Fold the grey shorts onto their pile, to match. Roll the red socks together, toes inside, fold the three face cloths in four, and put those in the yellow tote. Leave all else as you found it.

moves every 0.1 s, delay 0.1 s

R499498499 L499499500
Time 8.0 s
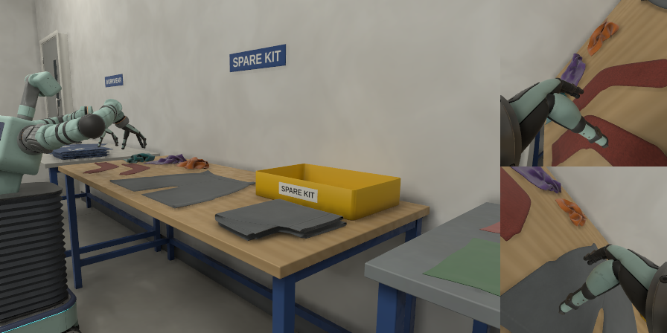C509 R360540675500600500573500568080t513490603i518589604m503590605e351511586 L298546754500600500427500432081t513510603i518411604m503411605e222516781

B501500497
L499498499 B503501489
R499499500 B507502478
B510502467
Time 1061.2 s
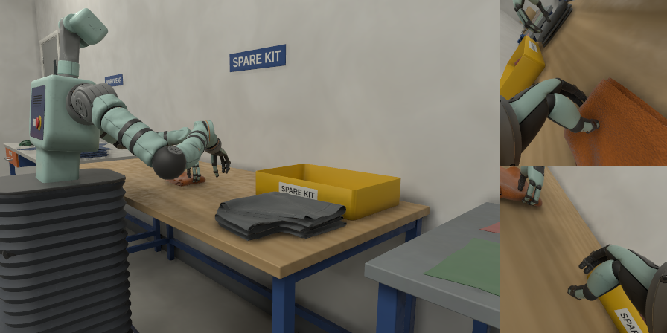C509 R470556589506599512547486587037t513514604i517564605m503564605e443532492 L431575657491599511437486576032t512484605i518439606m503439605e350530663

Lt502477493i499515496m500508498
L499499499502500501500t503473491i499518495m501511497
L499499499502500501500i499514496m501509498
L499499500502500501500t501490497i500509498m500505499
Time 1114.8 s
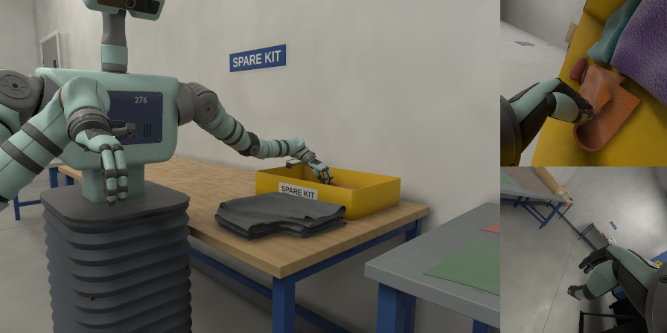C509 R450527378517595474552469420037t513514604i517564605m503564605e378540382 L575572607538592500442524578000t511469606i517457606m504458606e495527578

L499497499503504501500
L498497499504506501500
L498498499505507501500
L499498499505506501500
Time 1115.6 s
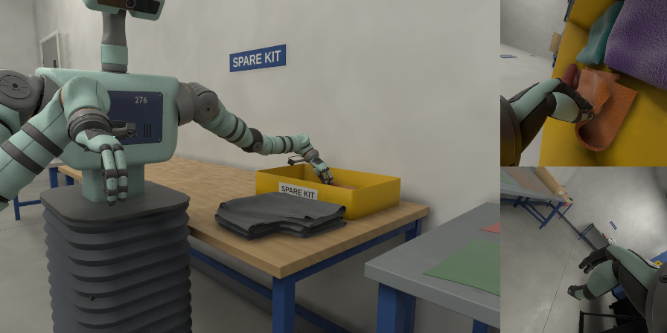C509 R450527378517595474552469420037t513514604i517564605m503564605e378540382 L575572606535593506455511589000t511469606i517457606m504458606e498524578

L498497499505507501500
L499497499505506502500
L498498499505506502500
L498498499505506502500
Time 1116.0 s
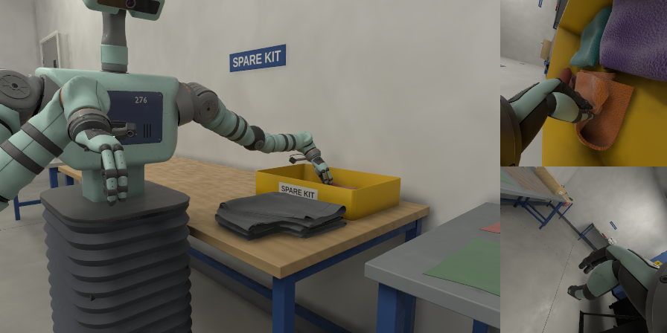C509 R450527378517595474552469420037t513514604i517564605m503564605e378540382 L575571606534594510464503593000t511469606i517457606m504458606e500522578

L498498499505506502500
L498498499505506502500
L498498499504507502500
L498498499504506502500
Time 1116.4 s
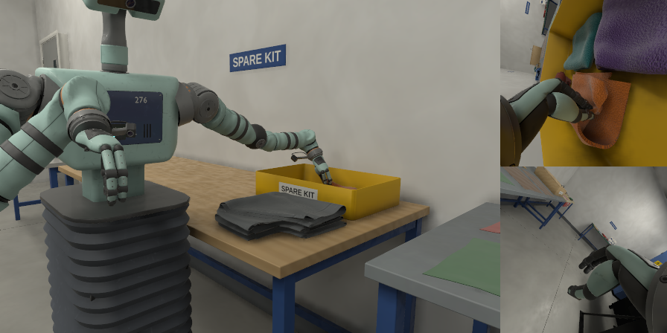C509 R450527378517595474552469420037t513514604i517564605m503564605e378540382 L574571606532594514473495596000t512469606i517457606m504458606e502521577

L498498499504505501500
L498498500503504501500
hold
hold
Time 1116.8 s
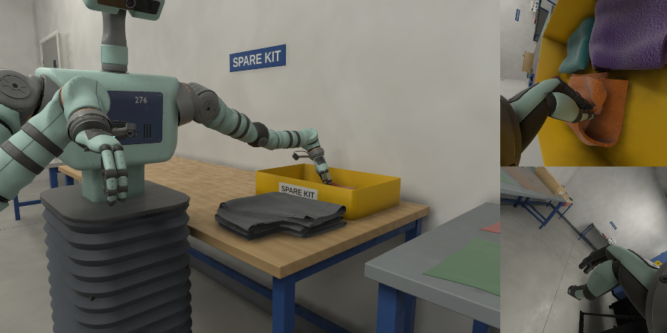C509 R450527378517595474552469420037t513514604i517564605m503564605e378540382 L574571606531594516480490597000t512469606i517457606m504458606e503519577

L499497499501499501500
L499496499503498502500
L499496499504497503500
L500495498505496504500
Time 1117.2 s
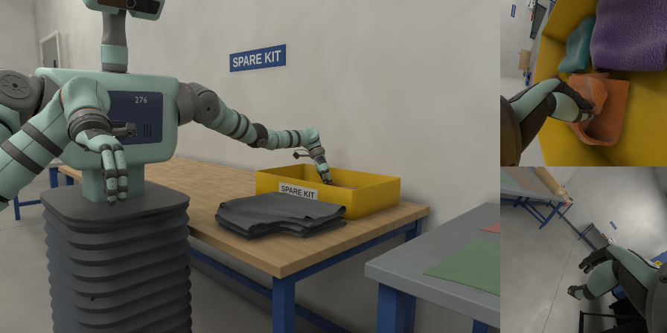C509 R450527378517595474552469420037t513514604i517564605m503564605e378540382 L574571606529594519478487597000t512469606i517457606m504458606e503520577

L500494498505496504500
L500495498505496504500
L499495498505496505500
L500494498505496504500
